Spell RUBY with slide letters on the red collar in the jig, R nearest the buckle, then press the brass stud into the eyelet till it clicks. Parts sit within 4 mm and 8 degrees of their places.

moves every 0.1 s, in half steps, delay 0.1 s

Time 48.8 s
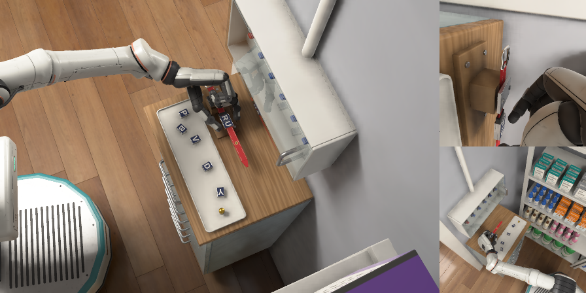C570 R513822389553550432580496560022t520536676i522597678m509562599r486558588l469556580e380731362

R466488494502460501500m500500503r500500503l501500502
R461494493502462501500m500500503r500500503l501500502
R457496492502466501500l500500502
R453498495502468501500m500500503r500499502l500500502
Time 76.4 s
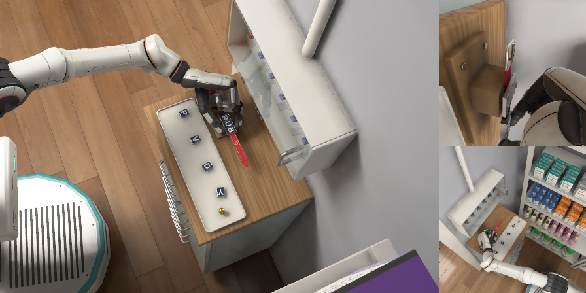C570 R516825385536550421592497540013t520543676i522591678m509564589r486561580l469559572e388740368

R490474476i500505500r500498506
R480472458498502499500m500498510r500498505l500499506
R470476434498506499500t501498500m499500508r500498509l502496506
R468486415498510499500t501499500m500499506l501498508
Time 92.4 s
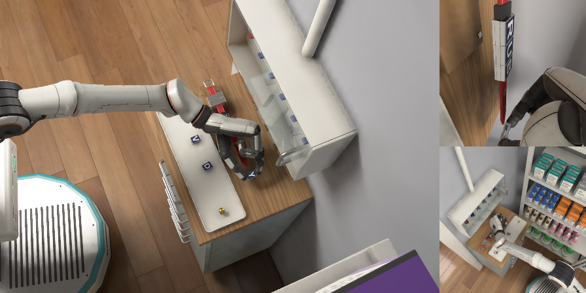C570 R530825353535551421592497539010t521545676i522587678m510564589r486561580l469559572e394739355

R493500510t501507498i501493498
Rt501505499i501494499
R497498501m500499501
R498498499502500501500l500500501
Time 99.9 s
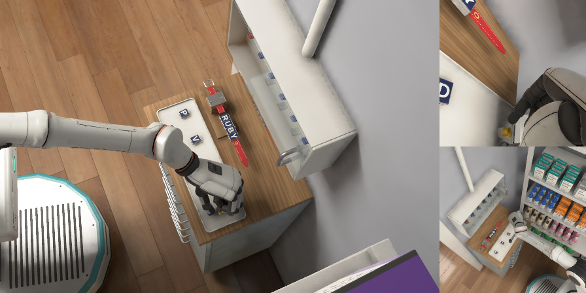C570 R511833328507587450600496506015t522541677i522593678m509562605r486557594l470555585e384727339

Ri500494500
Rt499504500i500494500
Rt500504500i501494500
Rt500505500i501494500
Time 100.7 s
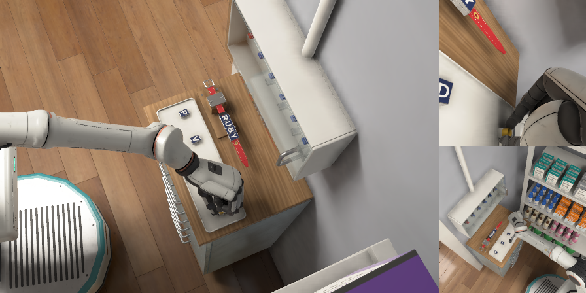C570 R511833328507587450600496506002t521549677i522582679m509562605r486557594l470555585e384727339

Rt504535485i507466483m500499495r500500496l501500496
Rt505538483i507463482m500500495r500500496l501501496
Rt505538483m500500495r500500496l501501496
Rm500500496r500500496l501501496
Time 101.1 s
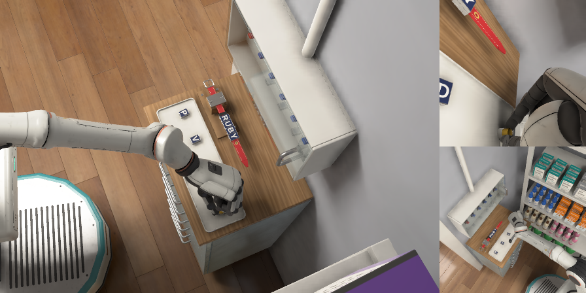C570 R511833328507587450600496506000t521550676i523580678m509562600r486557589l470556580e384727339

Rm500500496r500501496
Rt506538484m500500496r500501496l500501497
Rm500500496r499501496l500501497
R497494501m500500496r499501496l500501497
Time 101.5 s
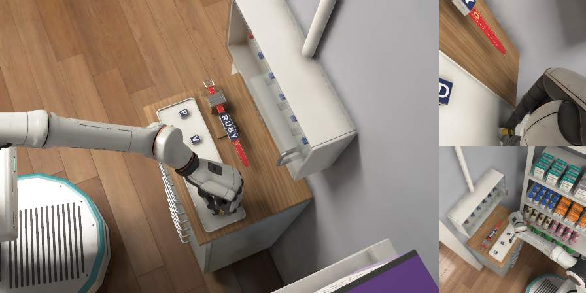C570 R511833328507587450600496506000t520551676i523580678m509562595r486558584l470557576e384727339

R497486501m500500496r499501497l500501497
R497480501
R499480502500498500500m500501497r500502498l500501498
R500478510500496500500
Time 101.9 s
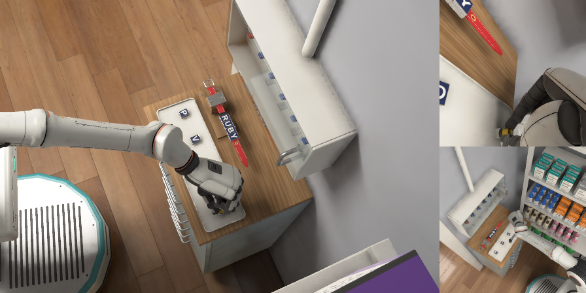C570 R511830328507587450600496506000t520551676i523580678m509562591r486558581l469559573e382726339

R503470521500490500500
R504462537500486500500m500501499r499502499
R506458552500482500500
R496462567500482500500
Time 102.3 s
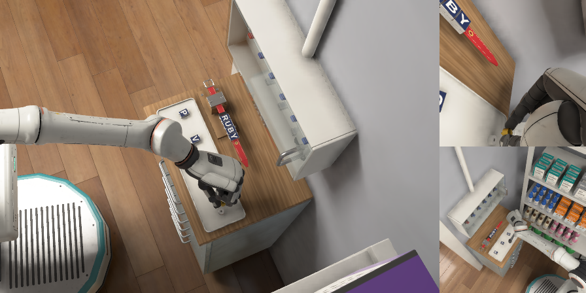C570 R512823334511586451599496515000t520551676i523580678m509564589r486561579l469559572e380724340

R478470582500482500500
R467478591500482500500
R463490591500482500500
R481498584502482501500
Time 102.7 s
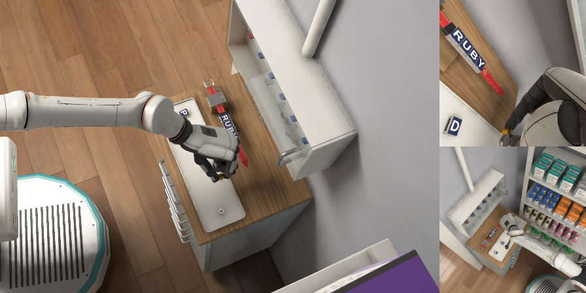C570 R508818353518586452596496528000t520551676i523580678m509564589r485561579l469559572e373721344

R515502571502484501500
R543506558502488501500
R555508544502492501500
R552506538
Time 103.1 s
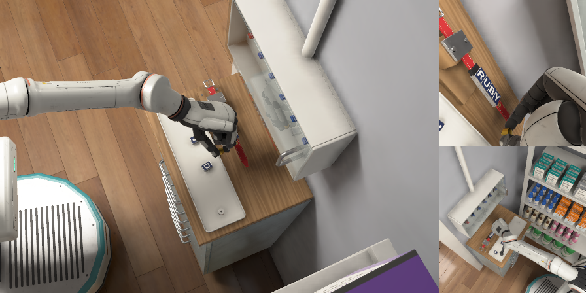C570 R513819368522586454592496538000t520551676i523580678m509564589r485561579l469559572e380726348

R537504530503498499500
R521504522t507538484
R508502510
R501500503
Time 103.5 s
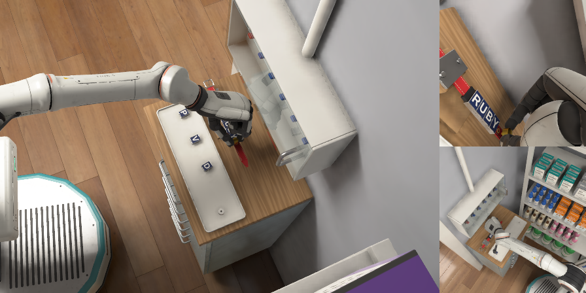C570 R520820374522586455592497540000t521551676i523580678m509564589r485561579l469559572e385730351

R500496500502500497500
R499498497
hold
hold
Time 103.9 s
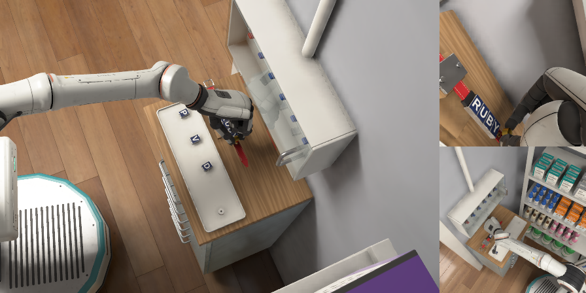C570 R520820375523586456592495540000t521551676i523580678m509564589r485561579l469559572e385730351

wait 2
R498500496
R499504494
R501504496
R499504497
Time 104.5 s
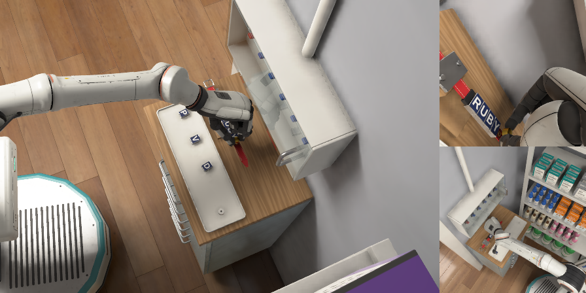C570 R521821374524586456592495540000t521551676i523580678m509564589r485561579l469559572e385730351

R498502499
R497502498
R497502498
R498502499
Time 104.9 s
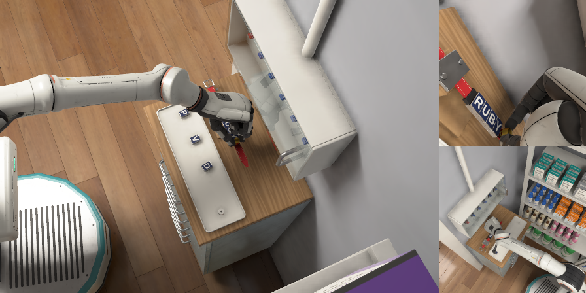C570 R521822374523587456592495539000t521551676i523580678m509564589r485561579l469559572e386731351

R498502499t508538484
R498504499
hold
R497502498
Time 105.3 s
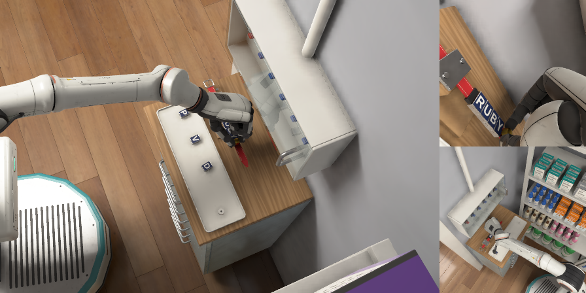C570 R521823374523586456592495539000t521550676i523580678m509564589r485561579l469559572e386731351

hold
hold
hold
Rt504520493i503481493
R498496499t500499500i500499500
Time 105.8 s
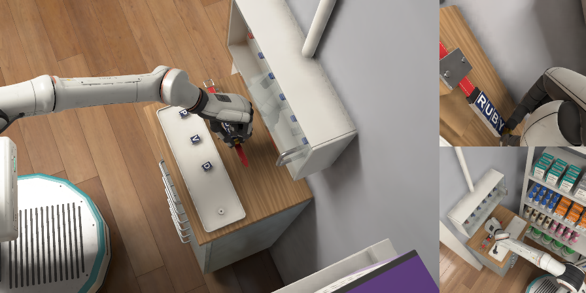C570 R521823374524586456592495540000t521550676i523580678m509564589r485561579l469559572e386731351

Ri500501500
Rt500499500i500501500
Rt501499500i500502500
Rt501498500i500502500
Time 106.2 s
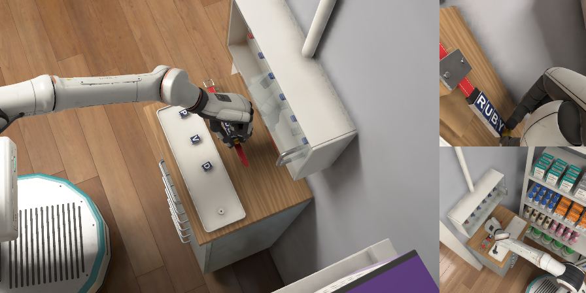C570 R521823374524587456592495540004t521548676i523583678m509564589r485561579l469559572e386731351

R497498498503504495500t501492500i499509499m500497504r500498505l501498505
R496498499510508492500t500488500i499514500m500499505l500498504
R496494499515514488500t500490500i499512500m500498510r500497510l501497508
R496490499520518485500m500500506r500499506l501499504
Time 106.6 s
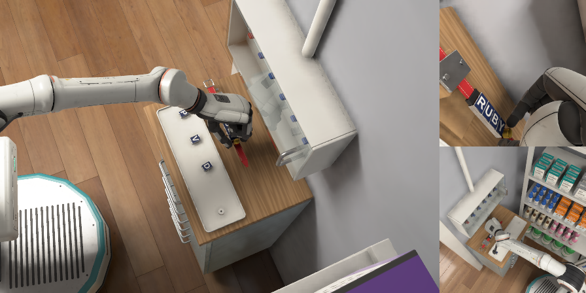C570 R520823375525588459593490535018t522538677i522593678m509562593r485559584l469557576e384730351

R491486499523518484500t500499500m500497507r500500505
R488480497523518484500m500498505r500500503l501500502
R481482492521520483500m499499505r500500503l500500502
R474488492521520483500r500500503l500500502
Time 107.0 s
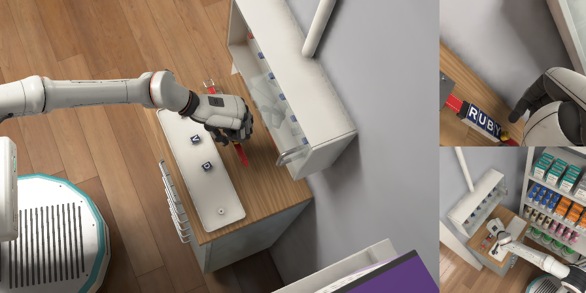C570 R519820375531590470595474519021t521536676i522597678m509559602r486558591l470556581e379726349

R471494493521518483500m500501502r500499502l500500503
R471498493521518483500m500502502r500499502
R477502494518516488500
R486502495513512492500
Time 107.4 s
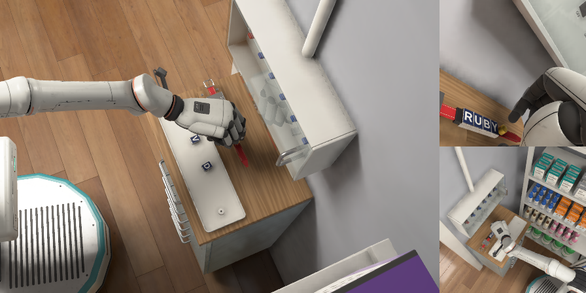C570 R514819374539590480592461501022t521536677i522598678m509561604r486557594l469556584e374723348

Rm500501501
hold
R498498499500500500500
hold
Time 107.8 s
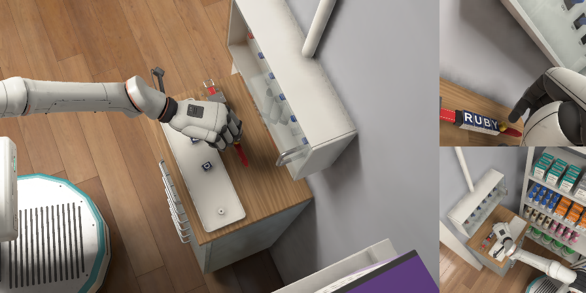C570 R513820374540590482591458496023t521536677i522598678m509562605r486557594l469556584e374722348

hold
R497500498
R497506498
R497512498
R497514498
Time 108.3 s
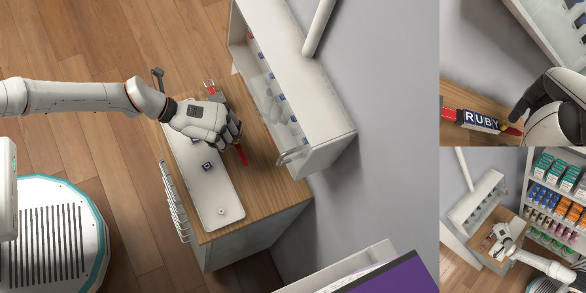C570 R512821374540590482591458496023t521536677i522598678m509562605r486557594l469556584e374723348

R497516498
R497518498
R497524498
R497530498
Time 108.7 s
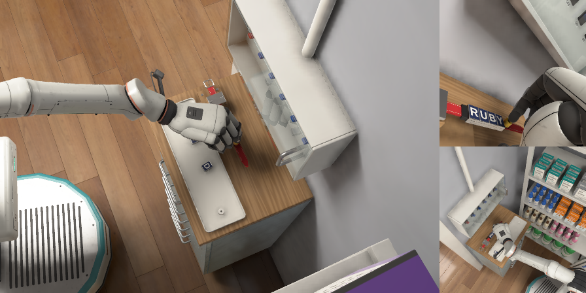C570 R512823374541589482590457496024t521536677i521600678m509562606r486557594l469556584e375723349

R497530498i500496500
Ri501495500
Ri501494500
Ri501493499
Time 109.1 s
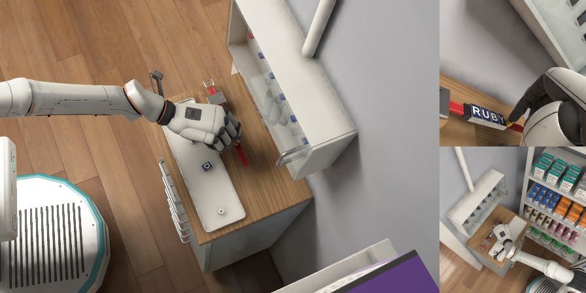C570 R512824374543588482589456496025t521536677i520601678m509562606r486557594l469556584e376724349

R498522496t500496500i501497499
R498510496t500490500i502503500
R498496496t500485500i502510500
R501482496t500483500i502518500
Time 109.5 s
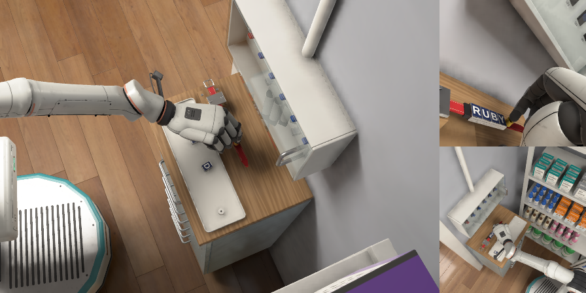C570 R512824374542589482590456496031t521530677i521602678m509562606r486557594l469556584e375723349

R501470496t500486500i501522500
R495470497t500491500i500512500
R492474497499500502500i499503500
R485472497491502506500i499497500
